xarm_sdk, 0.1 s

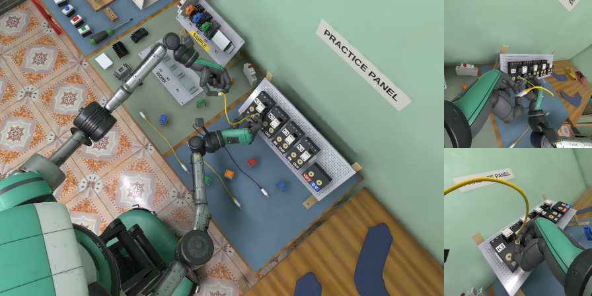R 743 45 143, 95 23 -20, 29 -89 36, 0, tips 18 35 106, 19 55 108, 6 44 65, -10 42 58, -21 41 53. L 673 145 214, -37 -80 -47, -93 29 23, 0, tips 17 -35 106, 19 -55 108, 7 -45 63, -10 -43 56, -22 -42 51. Base. Camera 382 -212 1125, 19 23 -95, 77 -64 0
right.set_servo_cartesian([743.0, 45.2, 143.3, 119.8, -65.7, 76.0])
right.set_gripper_position(3)
right.move_thumb(18.3, 34.6, 106.3)
right.move_index(19.1, 55.4, 107.8)
right.move_middle(6.3, 44.5, 65.1)
right.move_ring(-10.3, 42.5, 57.8)
right.move_little(-21.4, 40.8, 52.7)
left.set_servo_cartesian([672.8, 145.3, 214.3, 153.8, -58.1, -84.5])
left.set_gripper_position(3)
left.move_thumb(17.1, -34.8, 105.8)
left.move_index(18.7, -55.1, 107.7)
left.move_middle(6.5, -45.3, 62.9)
left.move_ring(-10.1, -43.3, 55.8)
left.move_little(-21.7, -41.6, 50.9)
base.move(0.0, 0.0, 0.0)

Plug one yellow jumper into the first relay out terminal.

right.set_servo_cartesian([747.6, 44.2, 137.9, 120.1, -65.6, 75.7])
right.set_gripper_position(1)
right.move_thumb(21.1, 58.7, 90.0)
right.move_index(23.9, 33.5, 90.8)
right.move_middle(6.3, 44.9, 63.6)
right.move_ring(-10.6, 43.0, 56.4)
right.move_little(-21.4, 41.9, 50.7)
left.set_servo_cartesian([673.8, 145.4, 213.6, 153.6, -58.2, -84.4])
left.set_gripper_position(0)
left.move_thumb(17.5, -38.7, 103.9)
left.move_index(19.7, -51.9, 106.2)
left.move_middle(6.5, -44.9, 63.2)
left.move_ring(-10.2, -43.6, 55.6)
left.move_little(-21.1, -41.1, 51.5)
base.move(0.1, 0.0, 0.0)
